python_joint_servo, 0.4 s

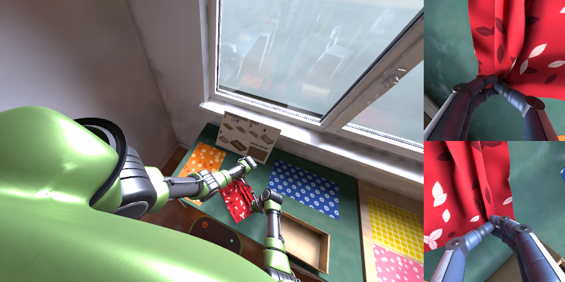R joints -10 -8 83 21 -92 49, 370 -151 23, 18 -14 -97, 73 -64 23, 0, tips 0 -9 144, 12 0 146, -12 1 146. L joints -28 23 44 -7 -93 -12, 494 13 22, 18 -14 -97, -73 64 -23, 0, tips 0 8 143, 12 -3 146, -12 -1 145. Torso joints 775. Base. Camera 97 31 1010, 50 25 -83, 45 -89 0
right.servo_j([-0.182, -0.144, 1.456, 0.371, -1.602, 0.851])
right.gripper.move(0.000)
right.move_thumb(0.000, -0.009, 0.144)
right.move_index(0.012, 0.000, 0.146)
right.move_middle(-0.012, 0.001, 0.146)
left.servo_j([-0.482, 0.398, 0.764, -0.117, -1.617, -0.213])
left.gripper.move(0.000)
left.move_thumb(0.000, 0.008, 0.143)
left.move_index(0.012, -0.003, 0.146)
left.move_middle(-0.012, -0.001, 0.145)
torso.move(0.775)
base.move(0.000, 0.000, 0.000)

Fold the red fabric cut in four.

right.servo_j([-0.171, -0.138, 1.448, 0.367, -1.607, 0.840])
right.gripper.move(0.015)
right.move_thumb(0.000, -0.024, 0.145)
right.move_index(0.012, 0.018, 0.146)
right.move_middle(-0.012, 0.020, 0.146)
left.servo_j([-0.481, 0.414, 0.739, -0.120, -1.608, -0.211])
left.gripper.move(0.014)
left.move_thumb(0.000, 0.021, 0.145)
left.move_index(0.012, -0.020, 0.146)
left.move_middle(-0.012, -0.017, 0.146)
